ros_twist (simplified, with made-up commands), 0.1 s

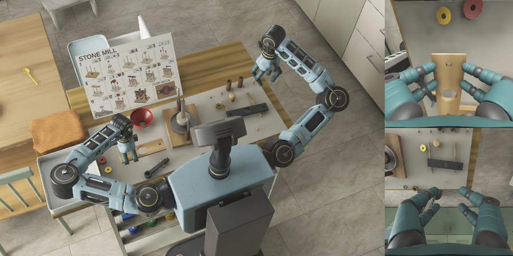R 403 -360 299, 0 0 -100, 0 -100 0, 36, tips 19 -26 131, 19 26 131, -19 26 131, -19 -26 131. L 408 225 71, 0 0 -100, 100 -3 0, 40, tips 19 28 115, 19 -28 115, -19 -28 116, -19 28 115. Base. Camera -530 339 1649, 51 -21 -83, -38 -92 1

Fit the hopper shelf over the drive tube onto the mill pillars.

right_twist: {linear: {x: 0.000, y: 0.000, z: 0.000}, angular: {x: 0.00, y: 0.00, z: 0.00}}
right_gripper: {position: 0.036}
right_thumb: {thumb_x: 0.000, thumb_y: 0.000, thumb_z: 0.000}
right_index: {index_x: 0.000, index_y: 0.000, index_z: 0.000}
right_middle: {middle_x: 0.000, middle_y: 0.000, middle_z: 0.000}
right_ring: {ring_x: 0.000, ring_y: 0.000, ring_z: 0.000}
left_twist: {linear: {x: 0.076, y: -0.078, z: 0.171}, angular: {x: 0.00, y: 0.00, z: -1.01}}
left_gripper: {position: 0.025}
left_thumb: {thumb_x: 0.000, thumb_y: 0.000, thumb_z: 0.000}
left_index: {index_x: 0.000, index_y: 0.000, index_z: 0.000}
left_middle: {middle_x: 0.000, middle_y: 0.000, middle_z: 0.000}
left_ring: {ring_x: 0.000, ring_y: 0.000, ring_z: 0.000}
cmd_vel: {linear: {x: 0.000, y: 0.000}, angular: {z: 0.00}}
